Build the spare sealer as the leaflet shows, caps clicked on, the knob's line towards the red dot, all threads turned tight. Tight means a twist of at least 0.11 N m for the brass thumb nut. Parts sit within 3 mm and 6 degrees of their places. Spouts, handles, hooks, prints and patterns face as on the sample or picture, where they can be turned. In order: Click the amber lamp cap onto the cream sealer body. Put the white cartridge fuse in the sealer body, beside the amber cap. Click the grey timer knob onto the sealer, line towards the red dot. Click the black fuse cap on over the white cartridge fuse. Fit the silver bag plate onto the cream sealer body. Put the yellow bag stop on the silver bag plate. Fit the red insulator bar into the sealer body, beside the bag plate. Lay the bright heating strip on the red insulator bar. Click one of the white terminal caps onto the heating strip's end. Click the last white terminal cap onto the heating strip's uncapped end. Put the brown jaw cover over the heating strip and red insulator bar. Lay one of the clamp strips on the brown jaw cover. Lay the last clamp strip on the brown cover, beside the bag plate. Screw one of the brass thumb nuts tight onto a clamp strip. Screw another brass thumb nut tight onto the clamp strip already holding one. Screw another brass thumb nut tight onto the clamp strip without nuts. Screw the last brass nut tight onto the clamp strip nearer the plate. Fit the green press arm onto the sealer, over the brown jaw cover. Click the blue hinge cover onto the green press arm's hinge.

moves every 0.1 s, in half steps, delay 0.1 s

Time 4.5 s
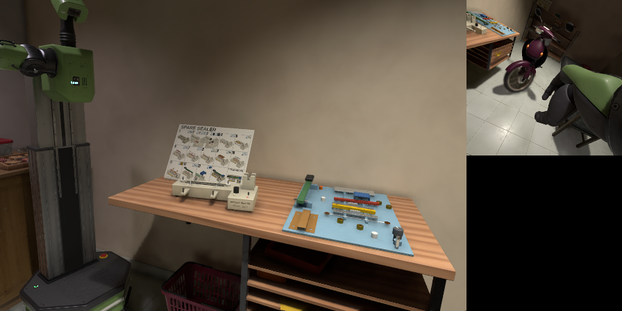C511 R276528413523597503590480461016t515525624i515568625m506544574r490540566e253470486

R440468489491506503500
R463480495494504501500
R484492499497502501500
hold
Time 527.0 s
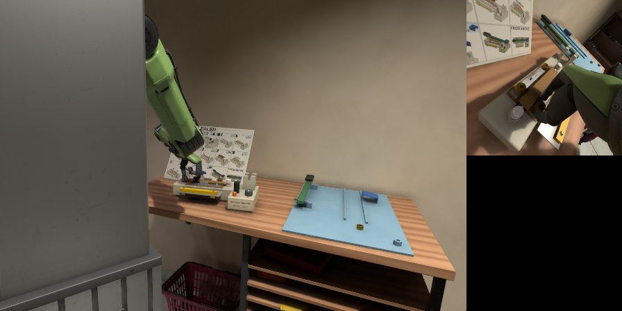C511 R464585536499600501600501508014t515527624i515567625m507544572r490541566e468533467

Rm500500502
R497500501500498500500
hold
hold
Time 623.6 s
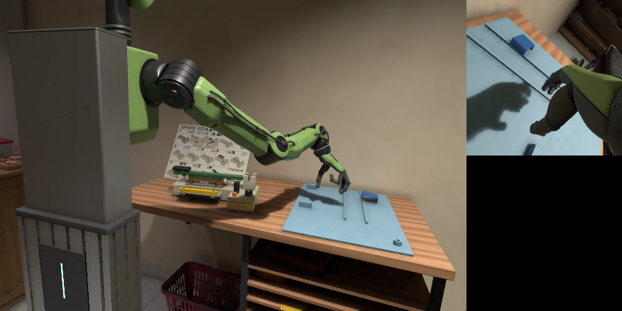C511 R602584519487599501595513472072t515503624i523590625m506591625r490541566e534539471

R504504498 B538498440
B545497428
R503502499 B550495420
R500500500500500500500 B554495415
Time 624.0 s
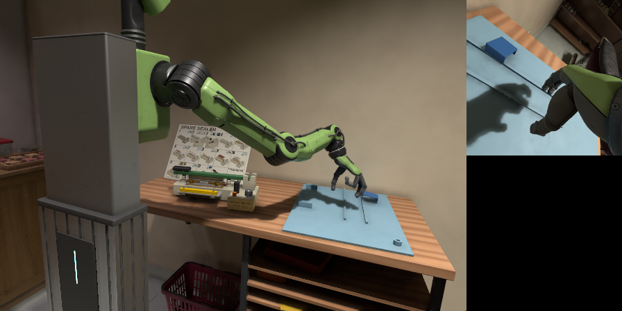C511 R616584508487599502591513459072t515503624i523590625m506591625r490541566e543539470

R501500498 B556494416
B556494419
B553494422
B549495431
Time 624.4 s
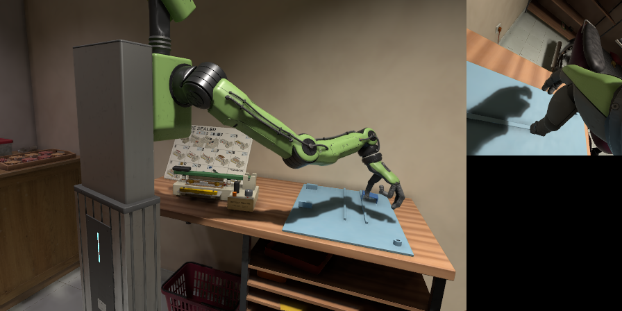C511 R637584482488599505579513439072t515503624i523590625m506591625r490541566e556539461

B543496441
R497498501 B535496454
B525497467
R497498501 B514498483
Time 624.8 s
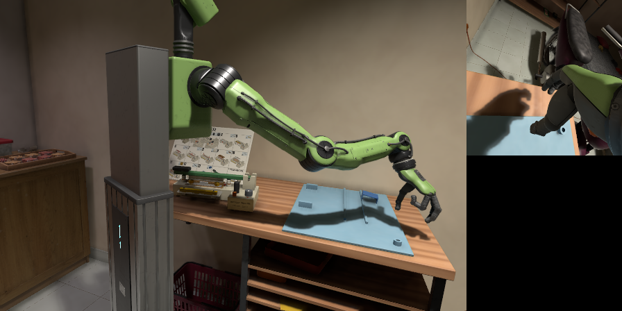C511 R649584459489599507566513426072t515503624i523590625m506591625r490541566e566539453

R496498502 B505498499
B502498514
B502498530
R499500504 B504498547
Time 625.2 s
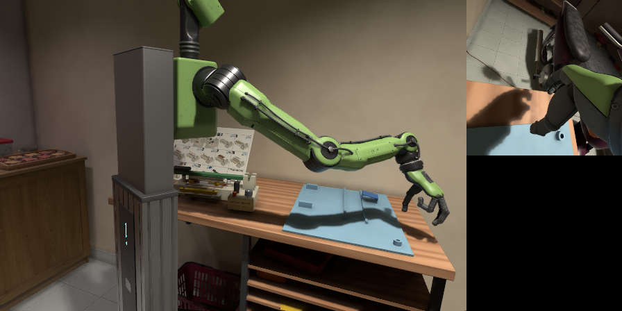C511 R651584459489599508565513425072t515503624i523590625m506591625r490541566e568539454

B506498560
R499500504 B508498568
R499498502 B508498571
R499498502500498500500 B507498569
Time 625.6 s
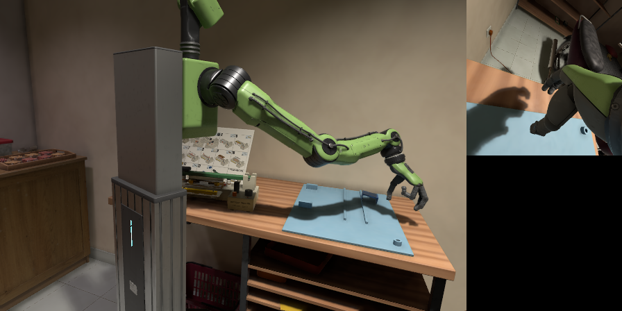C511 R655584490488599506576513436072t515503624i523590625m506591625r490541566e573539473

B506498560
B505498546
R499500497 B503498527
R501500496500502500500
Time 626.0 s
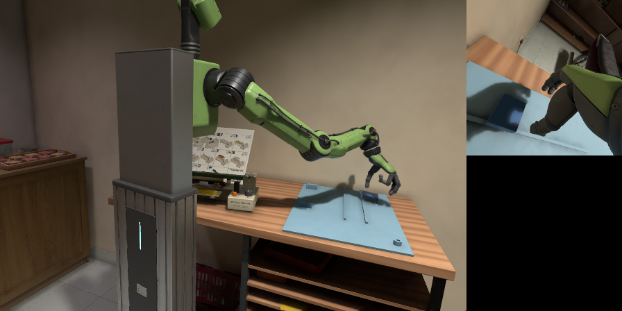C511 R652584526487599503586513450072t515503624i523590625m506591625r490541566e575539495

R502500494
hold
hold
hold
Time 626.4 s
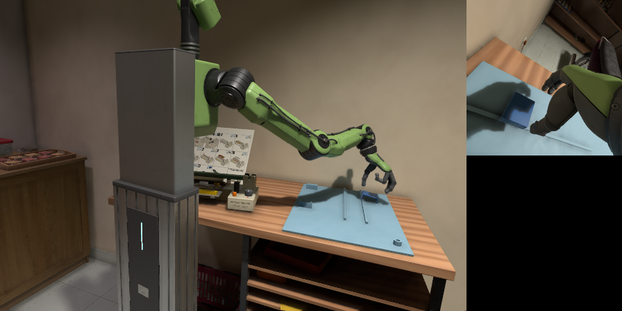C511 R652584528487599503586513451072t515503624i523590625m506591625r490541566e575539497

hold
R500498500
hold
hold
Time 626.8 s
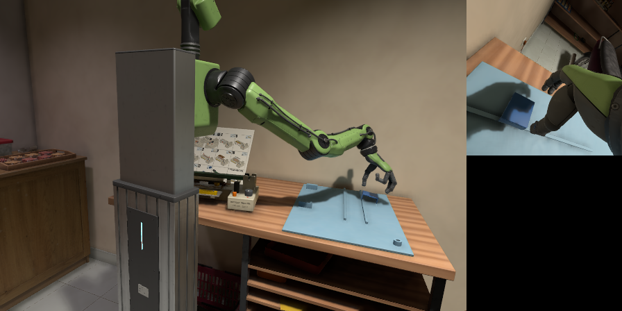C511 R652584528487599503586513451072t515503624i523590625m506591625r490541566e575539497

hold
R500510512502496501500 B500500500
R499520523504494501500
R498528532506490499500
R500532533506490499500
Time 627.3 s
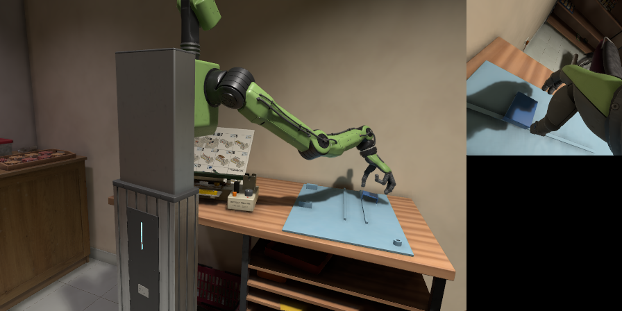C511 R652586530486599504587514453072t515503624i523590625m506591625r490541566e575539498

R500534526504492501500
R501532517504496501500
R500528507503498499500
R499522502
